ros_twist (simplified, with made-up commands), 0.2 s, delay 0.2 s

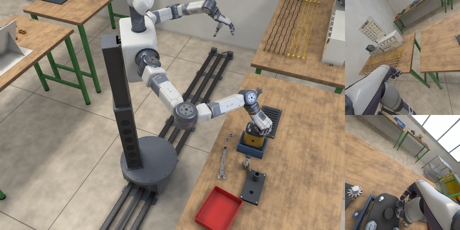R 582 -530 183, 0 1 -100, 67 -74 0, 11, tips 15 28 124, 16 66 126, 6 43 73, -10 40 64, -21 39 58. L 590 205 298, 0 0 -100, -100 0 0, 96, tips 15 12 123, 21 -106 124, 4 -106 125, -13 -107 122, -28 -104 102. Base. Camera 9 -1438 1372, 9 68 -73, 99 -17 -3

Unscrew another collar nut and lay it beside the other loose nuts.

right_twist: {linear: {x: 0.000, y: 0.004, z: 0.002}, angular: {x: -0.02, y: 0.02, z: -1.87}}
right_gripper: {position: 0.005}
right_thumb: {thumb_x: 0.001, thumb_y: 0.021, thumb_z: 0.005}
right_index: {index_x: 0.001, index_y: -0.029, index_z: 0.000}
right_middle: {middle_x: 0.000, middle_y: 0.000, middle_z: 0.000}
right_ring: {ring_x: 0.000, ring_y: 0.000, ring_z: 0.000}
right_little: {little_x: 0.000, little_y: 0.000, little_z: 0.000}
left_twist: {linear: {x: 0.000, y: 0.000, z: 0.000}, angular: {x: 0.00, y: 0.00, z: 0.00}}
left_gripper: {position: 0.096}
left_thumb: {thumb_x: 0.000, thumb_y: 0.000, thumb_z: 0.000}
left_index: {index_x: 0.000, index_y: 0.000, index_z: 0.000}
left_middle: {middle_x: 0.000, middle_y: 0.000, middle_z: 0.000}
left_ring: {ring_x: 0.000, ring_y: 0.000, ring_z: 0.000}
left_little: {little_x: 0.000, little_y: 0.000, little_z: 0.000}
cmd_vel: {linear: {x: 0.000, y: 0.000}, angular: {z: 0.00}}
